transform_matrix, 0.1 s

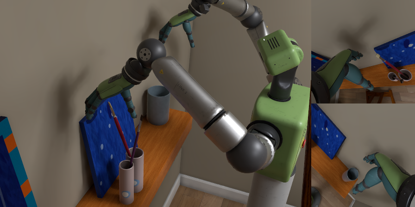R 461 0 1432, 0 0 -100, 91 41 0, 96, tips 15 -12 123, 21 106 124, 4 106 125, -13 107 122, -28 104 102. L 403 516 1422, 0 0 -100, -91 -41 0, 96, tips 15 12 123, 21 -106 124, 4 -106 125, -13 -107 122, -28 -104 102. Camera -114 1236 2007, 40 -75 -53, -87 -49 3
right matrix: -0.412 0.911 0.000 0.461 0.911 0.412 0.001 0.000 0.001 0.001 -1.000 1.432; gripper: 0.096; thumb: 0.015 -0.012 0.123; index: 0.021 0.106 0.124; middle: 0.004 0.106 0.125; ring: -0.013 0.107 0.122; little: -0.028 0.104 0.102
left matrix: 0.411 -0.911 0.000 0.403 -0.911 -0.411 -0.002 0.516 0.001 0.001 -1.000 1.422; gripper: 0.096; thumb: 0.015 0.012 0.123; index: 0.021 -0.106 0.124; middle: 0.004 -0.106 0.125; ring: -0.013 -0.107 0.122; little: -0.028 -0.104 0.102

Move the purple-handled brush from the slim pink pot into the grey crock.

left ring: -0.013 -0.106 0.122
